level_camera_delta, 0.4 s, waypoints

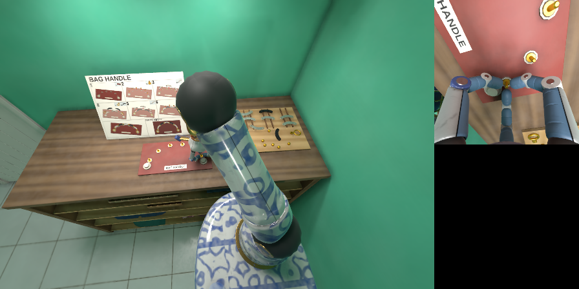R -74 692 413, 0 100 0, 63 0 78, 15, tips 0 -16 132, 13 7 132, -13 8 132. Base. Head -6 56. Camera 711, 0 83 57, 100 0 0

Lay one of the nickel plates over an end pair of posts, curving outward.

R525457511500498500514t500493501i507504500m495503500 B500500500
